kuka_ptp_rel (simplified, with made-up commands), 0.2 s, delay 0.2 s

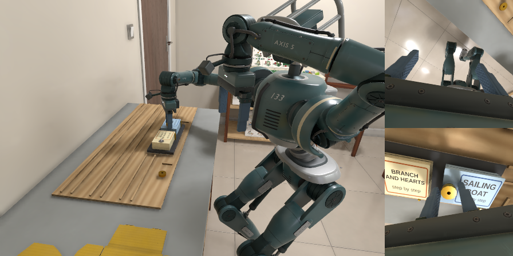R joints 82 60 -73 110 -90 101 -130, 429 -275 76, 0 0 -100, -1 -100 0, 35. L joints -26 135 61 103 135 -100 51, 357 215 309, 0 0 -100, 0 -100 0, 110. Torso joints 251. Base. Camera 619 758 560, -25 -87 -43, -96 27 2

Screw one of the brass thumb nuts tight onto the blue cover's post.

R: PTP_REL {A1 -0.05, A2 0.01, A3 0.04, A4 -0.03, A5 -0.01, A6 0.00, A7 -1.25}
